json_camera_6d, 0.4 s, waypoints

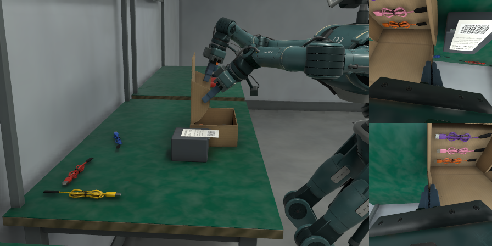R 85 -174 1543, -35 92 20, 18 27 -95, 2. L 72 -81 1297, -68 59 43, -36 24 -90, 2. Base. Camera 441, 0 -96 -27
{"right": {"position": [0.085, -0.174, 1.543], "rotation": [0.920, 0.296, 0.259, 0.179, 0.272, -0.946], "gripper": 0.002}, "left": {"position": [0.072, -0.081, 1.297], "rotation": [0.637, 0.770, -0.049, -0.361, 0.241, -0.901], "gripper": 0.002}, "base": [0.000, 0.000, 0.000]}

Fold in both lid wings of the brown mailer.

{"right": {"position": [0.101, -0.163, 1.528], "rotation": [0.858, 0.512, -0.031, -0.186, 0.255, -0.949], "gripper": 0.000}, "left": {"position": [0.086, -0.076, 1.317], "rotation": [0.587, 0.780, 0.217, -0.010, 0.275, -0.962], "gripper": 0.000}, "base": [0.000, 0.000, 0.000]}
